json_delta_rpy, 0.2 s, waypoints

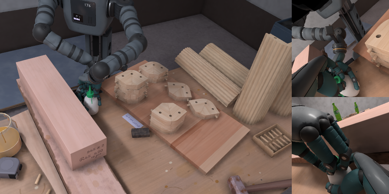R 482 170 38, 59 63 -51, 73 -68 0, 45, tips 32 13 123, 23 70 125, 6 76 124, -10 43 55, -22 42 51. L 457 175 103, 1 -1 -100, 74 68 0, 10, tips 14 -33 123, 20 -51 121, 6 -66 125, -14 -61 122, -28 -63 110. Camera 1313 502 921, -74 -9 -67, -21 97 10

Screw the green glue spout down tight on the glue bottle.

{"right": {"position": {"x": -2.6, "y": 0.2, "z": -7.2}, "rotation": {"roll": 0.1, "pitch": 0.1, "yaw": 0.2}, "grip": 0.31, "thumb": {"thumb_x": -13.5, "thumb_y": 32.3, "thumb_z": -6.7}, "index": {"index_x": -1.4, "index_y": -11.2, "index_z": -2.7}, "middle": {"middle_x": 0.1, "middle_y": -13.7, "middle_z": -2.8}, "ring": {"ring_x": 0.7, "ring_y": -1.8, "ring_z": 2.1}, "little": {"little_x": 0.5, "little_y": 0.0, "little_z": 0.2}}, "left": {"position": {"x": 3.6, "y": -4.7, "z": 0.3}, "rotation": {"roll": 0.1, "pitch": 0.3, "yaw": -0.3}, "grip": 0.00, "thumb": {"thumb_x": -9.0, "thumb_y": -22.3, "thumb_z": -10.0}, "index": {"index_x": -0.1, "index_y": 1.2, "index_z": -0.5}, "middle": {"middle_x": -0.2, "middle_y": 12.4, "middle_z": -5.3}, "ring": {"ring_x": 2.2, "ring_y": 6.2, "ring_z": -1.9}, "little": {"little_x": 0.1, "little_y": -0.9, "little_z": 0.0}}}
